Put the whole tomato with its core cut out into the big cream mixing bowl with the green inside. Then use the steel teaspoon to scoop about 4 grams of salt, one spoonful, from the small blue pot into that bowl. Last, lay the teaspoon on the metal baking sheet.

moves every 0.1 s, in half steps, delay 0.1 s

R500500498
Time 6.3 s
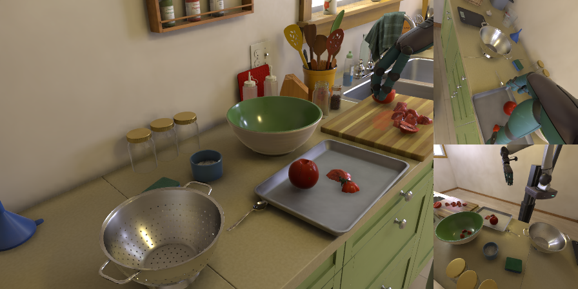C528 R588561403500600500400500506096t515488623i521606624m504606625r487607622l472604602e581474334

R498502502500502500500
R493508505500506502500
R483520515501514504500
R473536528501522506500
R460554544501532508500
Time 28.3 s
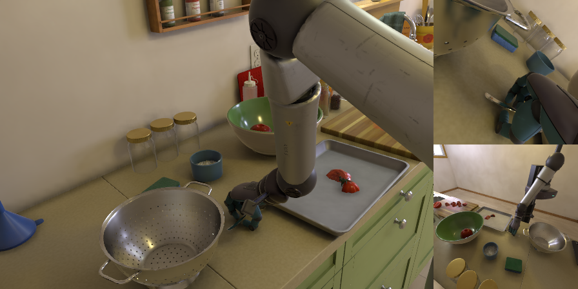C528 R506644419489599512433483573006t517531606i518560608m506543575r490541566l478539559e524518360

Rt500503500i500495500
Rt500503500i500495500
Rt500503500i500495500
Rt500503501i500495500
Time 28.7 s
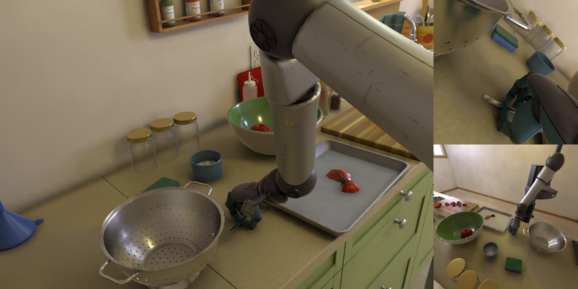C528 R506644419489599513433483573000t517535606i519555608m506543574r490541566l478539559e523518360

Rt500499500i500499499
R502500498t501501499i501498498m500500499r500500499
Rt501503497i501497497m500500497r500500497l501500498
R502496498
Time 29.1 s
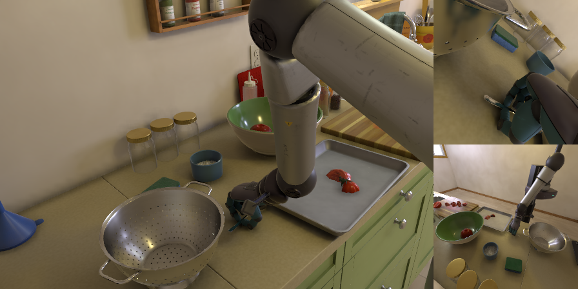C528 R506644419489599513433483573000t518535606i519553608m506543574r490541566l478540559e523518360

R502490498t500503499i500496499m500500497r500500497l501500497
R501486496m500500497r500500497
R497486493m500500497l500500498
R492486488t500504499i501496498m500500497r499501498l500501498
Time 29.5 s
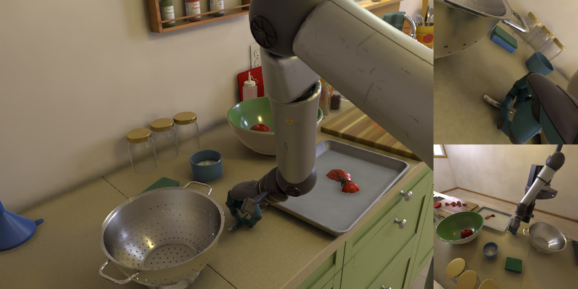C528 R506643419489599513433483573000t518536606i519552608m506544570r491541562l479540556e524517360

R488488486
R485482483
R485472483
R488456486e514460480
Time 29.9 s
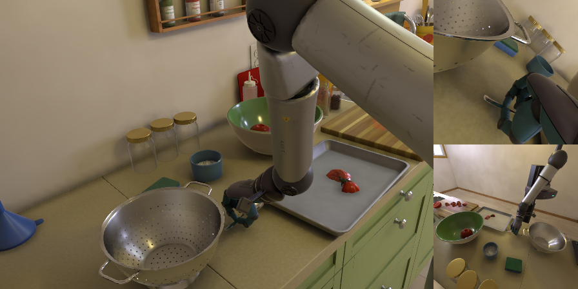C528 R504640417489599513434483573000t518536606i519552608m506543567r490541560l479541554e523515357

R496444491
R501444496
R502456498
R500474498
